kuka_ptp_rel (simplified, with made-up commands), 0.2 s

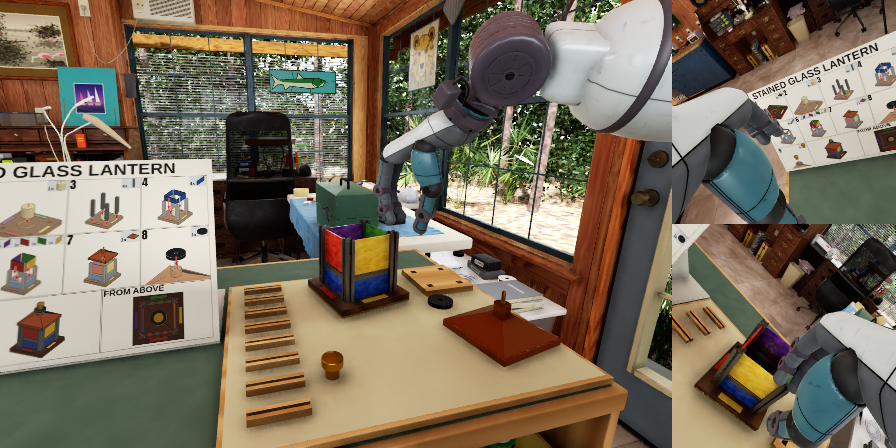R joints -10 105 61 120 75 -69 47, 699 -382 178, 8 -6 -99, 100 0 8, 33, tips 21 31 153, 33 85 155, 10 85 154. L joints 143 45 -69 104 78 -99 55, 739 171 348, 0 0 -100, -100 0 0, 119, tips 22 14 152, 30 -130 154, 6 -130 154. Torso joints 286. Base. Camera 319 20 311, 79 -55 -26, -57 -82 0

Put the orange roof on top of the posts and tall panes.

R: PTP_REL {A1 2.72, A2 -7.04, A3 -0.18, A4 3.43, A5 2.39, A6 -1.43, A7 -6.23}
R: GRIP(34.7)
L: PTP_REL {A1 -0.01, A2 0.08, A3 0.03, A4 0.04, A5 0.03, A6 0.02, A7 -0.02}
